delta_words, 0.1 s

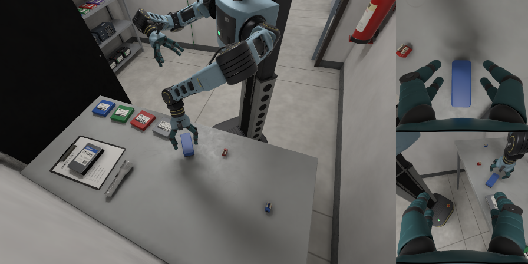R -195 491 842, 55 63 -55, -65 -9 -76, 112, tips 19 -66 131, 19 66 131, -19 66 131, -19 -66 131. L -137 677 450, 9 89 -45, -98 0 -19, 74, tips 19 45 131, 19 -45 131, -19 -45 131, -19 45 131. Camera 753, -10 80 59, 99 12 0

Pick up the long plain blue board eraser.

R right 1 down 5 tipaway 0 L down 6 tipaway 0 open 1t500500500i500500501m500500501r500500501
